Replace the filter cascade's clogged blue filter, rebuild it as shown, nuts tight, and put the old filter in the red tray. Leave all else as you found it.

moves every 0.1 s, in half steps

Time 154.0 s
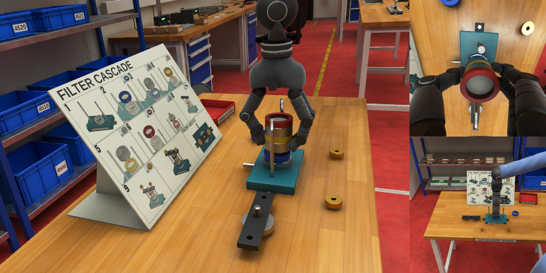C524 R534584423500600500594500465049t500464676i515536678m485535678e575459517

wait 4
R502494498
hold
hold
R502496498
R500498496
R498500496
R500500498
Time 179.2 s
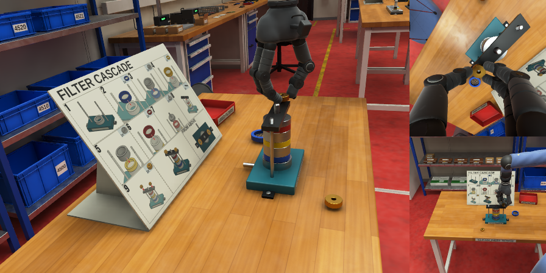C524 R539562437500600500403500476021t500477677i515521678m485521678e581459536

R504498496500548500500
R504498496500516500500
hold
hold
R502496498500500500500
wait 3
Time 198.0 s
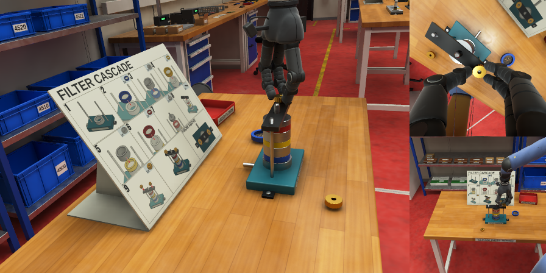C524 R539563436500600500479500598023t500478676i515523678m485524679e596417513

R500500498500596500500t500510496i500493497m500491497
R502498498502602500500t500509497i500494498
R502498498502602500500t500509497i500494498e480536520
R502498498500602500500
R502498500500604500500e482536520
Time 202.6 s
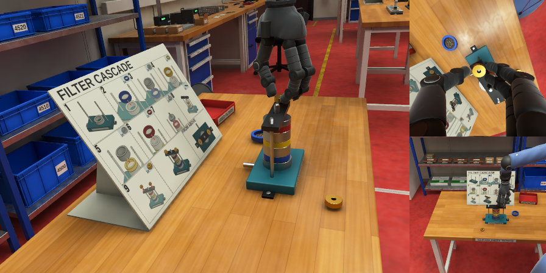C524 R538562438501600500566500425032t500472677i515527678m485526678e587438528

R502496496500402500500
R500496496500400502500e510474483
R500500496500400500500
R503498494500398500500e508474479
R503498494498398500500
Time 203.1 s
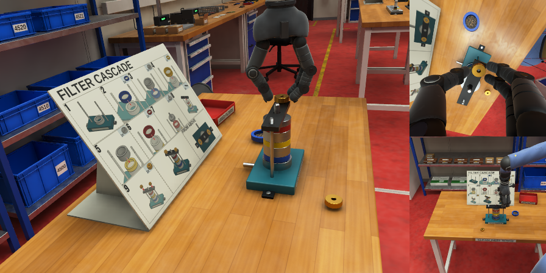C524 R538563437501600501600499509032t500472677i515527678m485526678e590430522

R502496498498398500500e512474481
R504498498500398500500
R504498496500398502500
R504498496500398502500e513474475
R504500496500398500500
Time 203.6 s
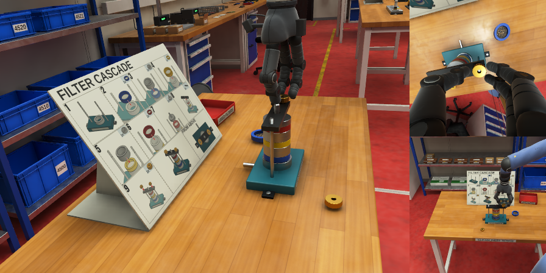C524 R539563436500600500559500581032t500472677i515527678m485526678e594422516

R504498496500398500500
R504498498500398500500e513474473
R506498499500398500500
R506498499500424500500
R502498498498466500500
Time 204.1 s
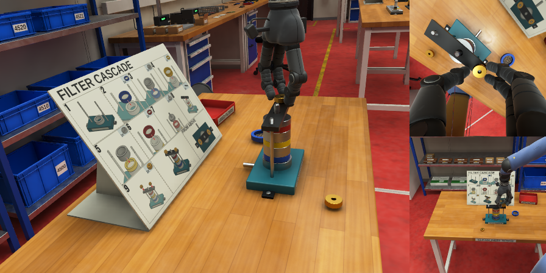C524 R540563436500600501465499594033t500472677i515527678m485526678e598415509

hold
R502496500500500500500
hold
hold
hold
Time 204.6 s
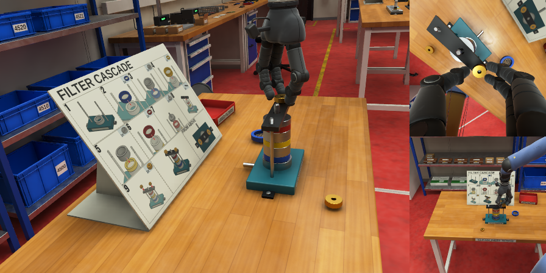C524 R539563436500600500462500593033t500472677i515527678m485526678e598415509

R502498498500502500500t500505500i500496500m500495500
R502498498500504500500i500490500e489516509
R502498498500506500500t500505500i500495500m500495500
R502498498500512500500t500505500i500501500m500500499
R502498496500544500500t500502499i500498499m500498499
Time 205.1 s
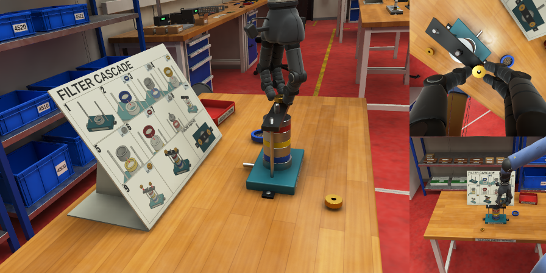C524 R539563436500600500467500594024t500477677i515523678m485523678e597416511

R500498496500580500500t500505498i500495499m500495499
R500498498500596500500t500506497i500492498m500492498
R500498500502600500500t500506498i500492498m500491498e482534522
R502500500502600500500t500507497
R502498498502600500500t500508497i500493498e482534520
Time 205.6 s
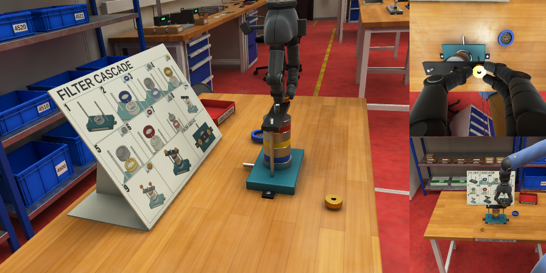C524 R539563436500600500549500587022t500478676i515522678m485522678e593424518

R502498498500600500500
R502498500500602500500e482534520
R502498500500600500500
R504498498502600500500
R504498498500602500500e486534517
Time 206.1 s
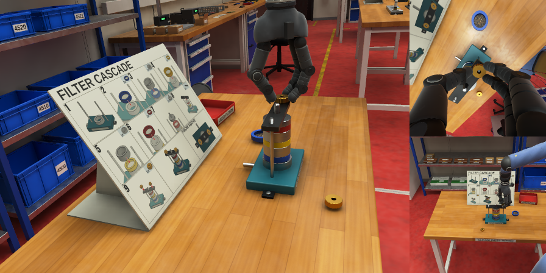C524 R538563437500600500599500512021t500478676i515521678m485522678e589432524

R504498498500600500500
R504496500500600500500
R504498498500600500500e486532515
R504498498500600500500
R504496498500600500500
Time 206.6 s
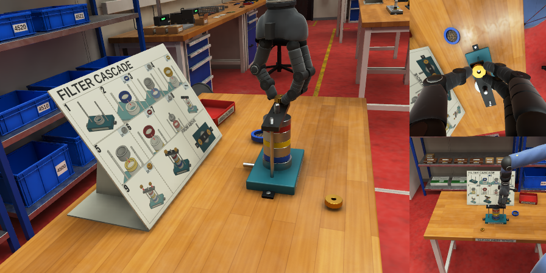C524 R538563437500600500575500434021t500477676i515521678m485521678e586440529

R504498498500600498500e489532511
R504498498500600498500
R506496497502598500500e491526509
R506496497500598500500
R504498496500598500500e491526509
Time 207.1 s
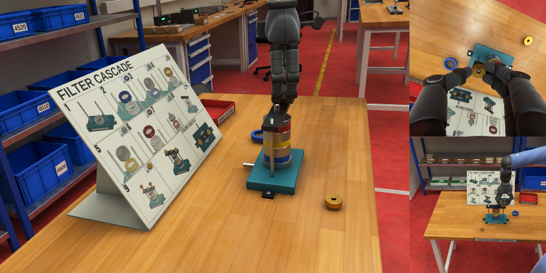C524 R539563438500600500484500401021t500477676i515521678m485521678e584447532

R504498496500596500500
R504496496500594500500
R504498496500596500500e491526505
R504498496500596500500
R505496494500596500500
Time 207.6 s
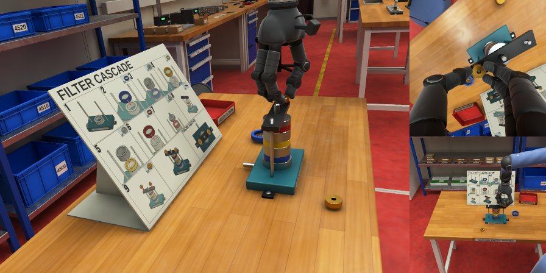C524 R539563437500600500413500451021t500477676i515521678m485522678e582453534

R503498494500584500500e494522503
R502498496500550500500
hold
Rt500507498i500496499m500495498
Rt500506498i500497499
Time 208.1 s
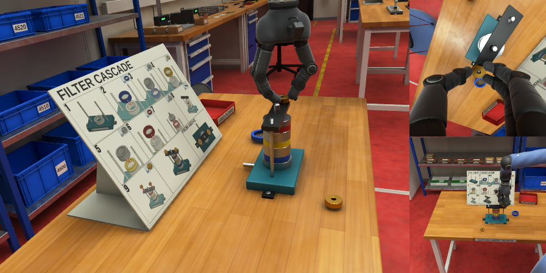C524 R539563437500600499401500489021t500477676i515521678m485522678e582455534

Rt500504499i500498499m500497499
R502496498500496500500t500501500i500499500m500499500e502492498
Rt500499500i500501500m500501500e505482492
R504496498502500500500t500498500i500502500m500502500e505480492
R502492498500504502500t500497500i500503500m500503500e507478493
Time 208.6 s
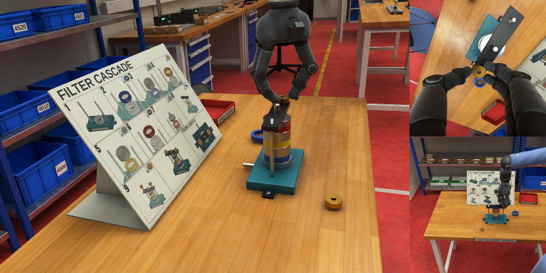C524 R540563437500600500401500488026t500475676i515523678m485524678e583451533

R502480498t500495500i500506500m500505500e513464493
R504468496500498500500t500492500i500510500m500509500e515456488
R507460489500490500500t500493500i500508500m500507500e512462485
R509464475500478500500e504476478
R515480455500456500500e498482464
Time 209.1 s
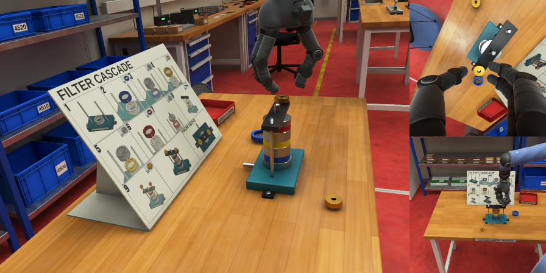C524 R541555433500600500403500476043t500467676i515532678m485533678e586441530

R519492434500436500500t500499500e492484443
R525498416500422500500e490484427
R528500406500412500500e490484419
R530502407500408500500e490490419
R530504407500408500500e488500422
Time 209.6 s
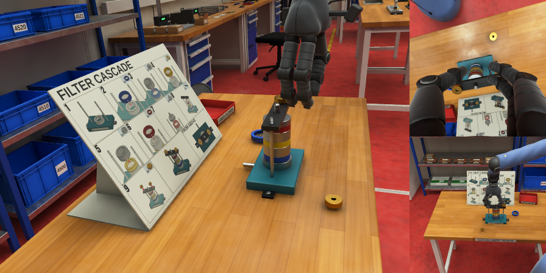C524 R547556411500600500448500415044t500466677i515532678m485533678e584436510

R527510412498408500500e492500425
R524518422498408500500e498496427
R521528434498408500500e499496434
R518540446498408502500e496502439
R514552459498408502500e495508447
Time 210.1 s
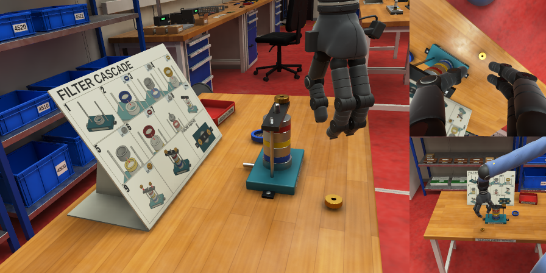C524 R552564393500600500530500405044t500466677i515532678m485533678e584434490

R511564471500408500500e493516453
R508572483500408500500e492520459
R505576490498412502500e492522465
R504570496498424502500e486532478
R504560500498436500500e477550494
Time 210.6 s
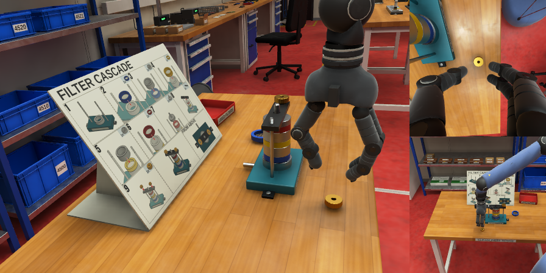C524 R553584389500600500589500454044t500466677i515532678m485533678e582438479

R502550500500446500500e478546496
R500540500500458502500
R502526498500472502500e490524495
R504514498500484500500e490524503
R502504498500492500500
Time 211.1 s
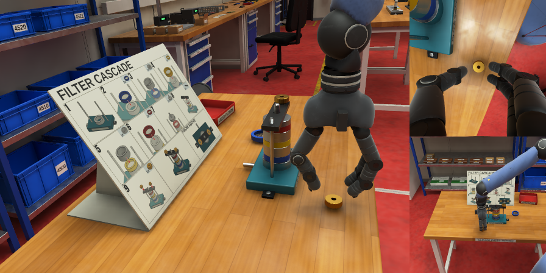C524 R553592389501600500598499482044t500466677i515532678m485533678e578446478

hold
hold
R502504498500488502500
R502510496500474502500
R505514494500468500500e492520499
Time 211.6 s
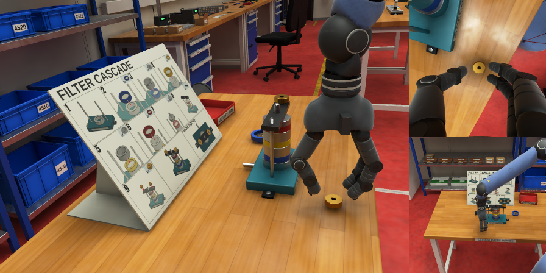C524 R553594389500600500600500492044t500466677i515532678m485533678e578446477

R502514496500468500500e485534508
R502518498500468500500e488530503
R500518498500468500500
R504516496500474500500
R504512498500482502500e492520503
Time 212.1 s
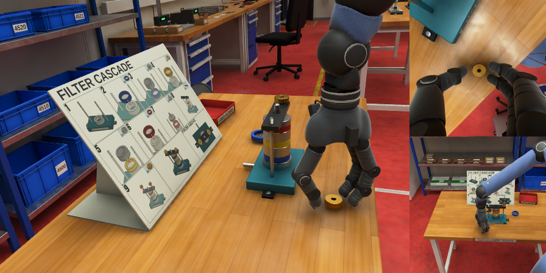C524 R553599389500600500598500522044t500466677i515532678m485533678e577451477

R502506500500490502500e491522507
R500500500500496500500
hold
hold
R504498498
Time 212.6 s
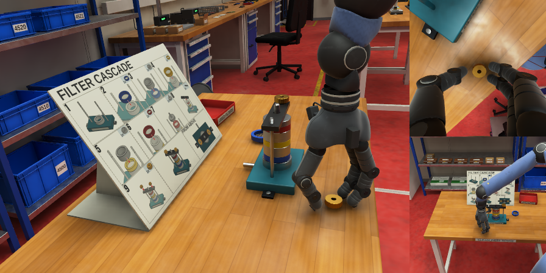C524 R553600389500600500597500525044t500466677i515532678m485533678e576453478

hold
hold
hold
R504498498
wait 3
Rt500508500i500491500m500491500
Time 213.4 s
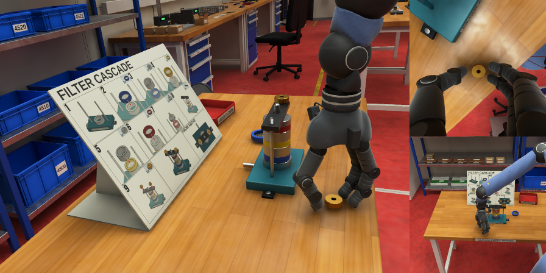C524 R554600389500600500597500525044t500466677i515532678m485533678e576453478

Rt500512500i500488500m500487500
Rt500512500i500488500m500487500
Rt500502499i500498499m500498499
Rt500503498i500497498m500498498
Rt500506497i500495498m500496498
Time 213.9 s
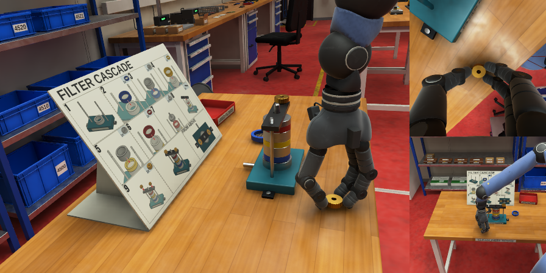C524 R554600389500600500597500525024t500476676i515523678m485522677e576453478

R502490498500492500500t500508497i500494498m500495498
R502478498500480500500t500507498
R502458498500462500500m500495499
R502436498500440500500i500494499e518456504
R502420500500422500500e519452512
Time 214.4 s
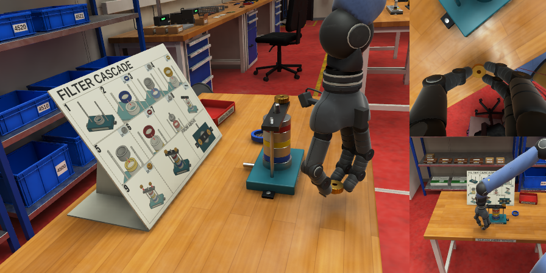C524 R554590389500600500582500557022t500477675i515522678m485521678e579446478

R502410500500410500500t500507498i500493498m500494498e527440509
R500406500500406500500t500508498e537426496
R498408500500404500500i500493498e545420491
R492416503500402500500e545424489
R485430512500404500500e543436490
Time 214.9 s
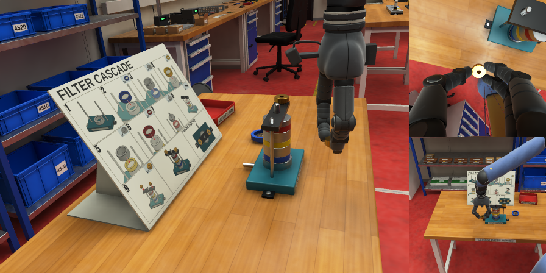C524 R552567390500600500507500600022t500477676i515522678m485521677e589426479

R476442522500406500500
R469456527500408500500
R460466532500408500500
R456478538502408500500
R453490543502410500500e518478482
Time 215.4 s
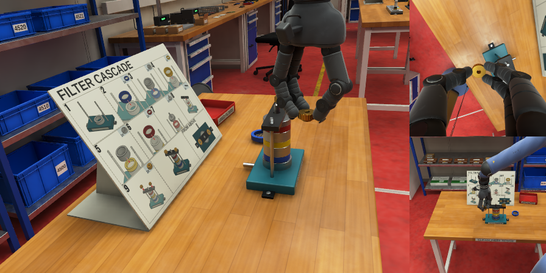C524 R542558399500600500429500571022t500477676i515522678m485521677e599413478

R451496545500416500500e512486483
R451500543500426500500e503498494
R460502536500440500500e489512507
R469502527500454502500e482518514
R482500516500470502500e485516510
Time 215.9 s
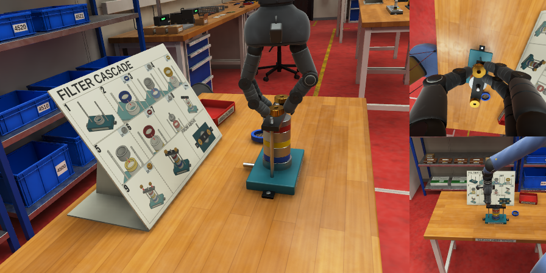C524 R531559409501600500402501521022t500477676i515522678m485521677e599412478

R491498507500482502500e489514505
R498496502502492502500e492510499
hold
R502496498500498500500
hold
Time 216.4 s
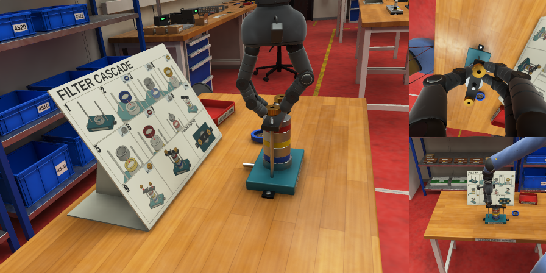C524 R530559409500600500401500514022t500477676i515522678m485521677e598413479

R502498500
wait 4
R502496498
hold
hold
R502496498
R500498498
R500500498
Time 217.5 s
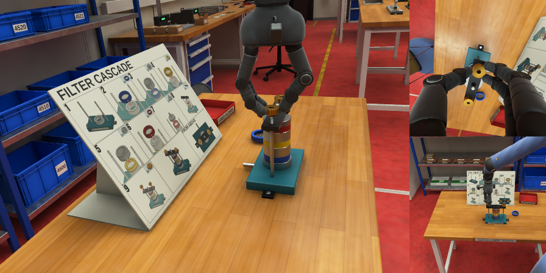C524 R529560409500600500401500515022t500477676i515522678m485521677e598413479

R502504498
R502506498
R502506500
R502504500
R504504498
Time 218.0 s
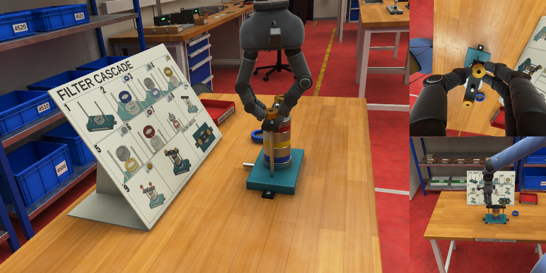C524 R529561410500600500401500515021t500477676i515522678m485521677e598414479

R504506498
R502496498
hold
hold
hold
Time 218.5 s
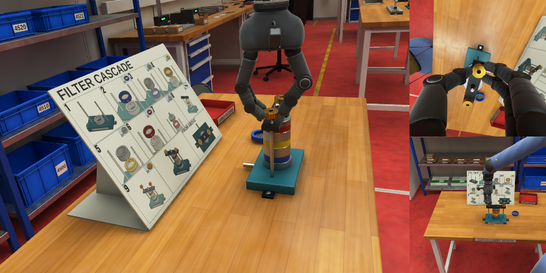C524 R529561410500600500401500515021t500477676i515522678m485521677e598414479

R504498498
hold
hold
R502494498
R502490498
R502488498
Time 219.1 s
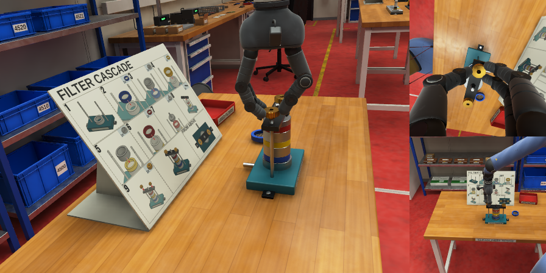C524 R529560410500600500401500515021t500477676i515522678m485521677e598414479

R502490498
R502492498
hold
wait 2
R504496498
hold
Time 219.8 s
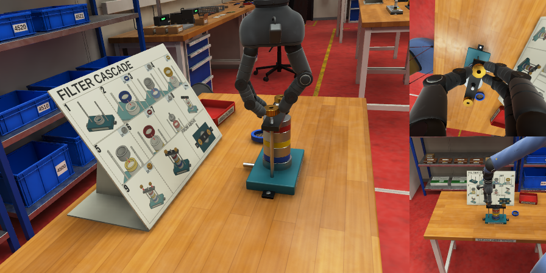C524 R529560410500600500401500515021t500477676i515522678m485521677e598413479

hold
hold
R502498500
R502500500
R502504500
R502504498
